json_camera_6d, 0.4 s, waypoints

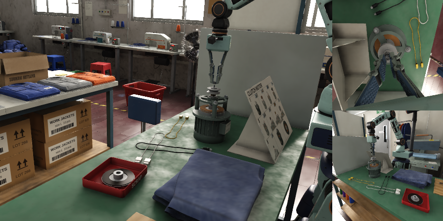R 211 -139 1256, -5 95 31, -96 -13 24, 12. Base. Camera 520, 5 -95 -31
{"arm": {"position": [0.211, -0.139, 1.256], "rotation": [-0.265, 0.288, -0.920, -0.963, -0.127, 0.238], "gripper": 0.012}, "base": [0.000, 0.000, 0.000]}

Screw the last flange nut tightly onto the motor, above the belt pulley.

{"arm": {"position": [0.210, -0.128, 1.259], "rotation": [-0.265, 0.288, -0.920, -0.963, -0.127, 0.238], "gripper": 0.000}, "base": [0.000, 0.000, 0.000]}
